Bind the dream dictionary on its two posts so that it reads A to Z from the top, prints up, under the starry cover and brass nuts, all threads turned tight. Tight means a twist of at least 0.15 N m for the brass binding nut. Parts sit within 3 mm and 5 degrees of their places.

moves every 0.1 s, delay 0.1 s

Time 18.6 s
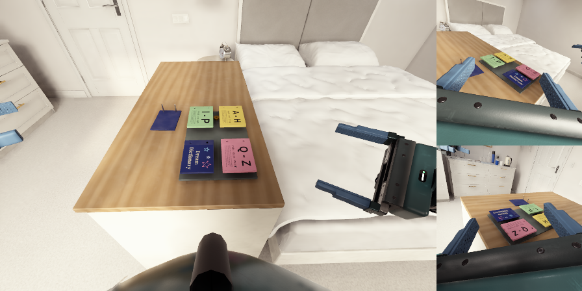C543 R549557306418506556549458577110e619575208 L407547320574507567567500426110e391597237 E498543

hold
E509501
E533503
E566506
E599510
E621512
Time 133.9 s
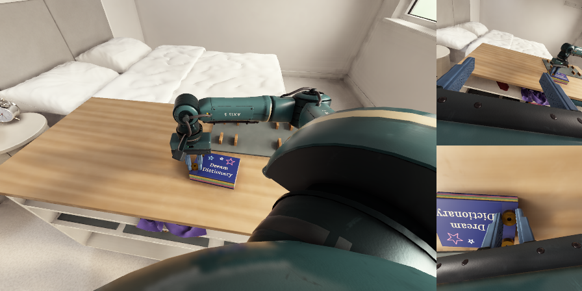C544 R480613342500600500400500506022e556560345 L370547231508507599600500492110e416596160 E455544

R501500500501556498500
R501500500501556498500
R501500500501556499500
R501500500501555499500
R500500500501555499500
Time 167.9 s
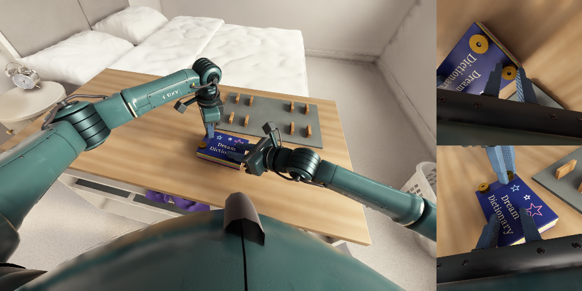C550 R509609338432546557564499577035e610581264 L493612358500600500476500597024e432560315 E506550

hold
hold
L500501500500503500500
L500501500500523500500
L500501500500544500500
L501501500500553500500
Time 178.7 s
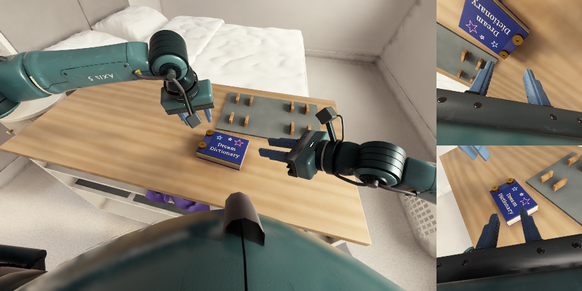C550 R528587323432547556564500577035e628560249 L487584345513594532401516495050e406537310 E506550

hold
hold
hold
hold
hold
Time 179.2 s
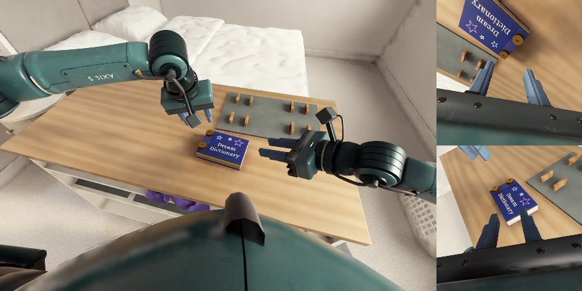C550 R528587323432547556564500577035e628560249 L487585345513594532401516495050e406537310 E506550

done
